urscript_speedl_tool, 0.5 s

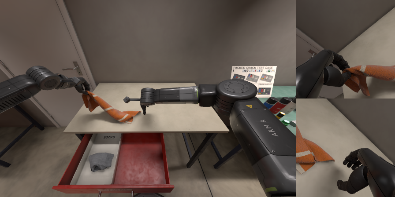R -26 469 464, 0 100 3, -10 -3 99, 45, tips 15 17 124, 21 77 125, 4 77 125, -12 77 122, -27 80 110. L -368 343 479, 1 98 21, -4 21 -98, 2, tips 18 -43 123, 22 -62 125, 8 -59 128, -12 -53 122, -28 -56 109. Base. Camera 713, 0 63 78, 100 0 0

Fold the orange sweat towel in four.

speedl(in_tool([0.000, 0.000, 0.000, 0.00, 0.00, 0.00]), a=5) # right
rq_move(134) # right
set_thumb([0.000, 0.000, 0.000]) # right
set_index([0.000, 0.000, 0.000]) # right
set_middle([0.000, 0.000, 0.000]) # right
set_ring([0.000, 0.000, 0.000]) # right
set_little([0.000, 0.000, 0.000]) # right
speedl(in_tool([-0.143, -0.021, -0.132, 0.08, -0.01, -0.04]), a=5) # left
rq_move(255) # left
set_thumb([0.000, 0.000, 0.000]) # left
set_index([0.000, 0.000, 0.000]) # left
set_middle([0.000, 0.000, 0.000]) # left
set_ring([0.000, 0.000, 0.000]) # left
set_little([0.000, 0.000, 0.000]) # left
set_base([0.000, 0.000, 0.000])
